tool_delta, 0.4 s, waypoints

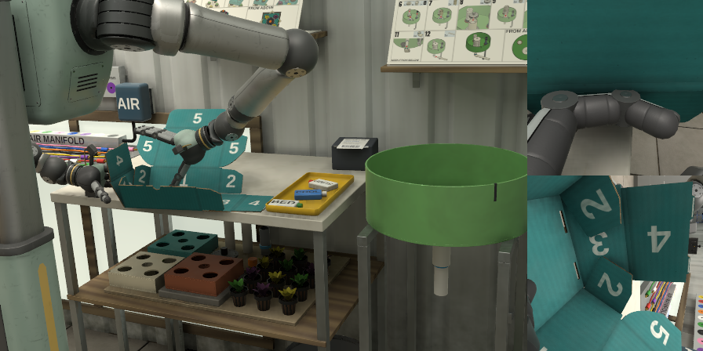R -308 451 1737, -87 44 23, -41 -90 17, 126, tips 0 -76 144, 23 99 132, 0 99 132, -23 99 132. L -392 516 1761, 94 17 -30, -32 7 -95, 126, tips 0 99 130, 23 22 99, 0 -80 144, -23 -71 149. Base. Camera 1371, -2 28 96, 100 6 0

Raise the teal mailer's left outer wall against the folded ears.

R499507529492500500500t500500501i500500500m500501499r500500500 L500501500500500501500t500500500i500500500r500500500 B500500500
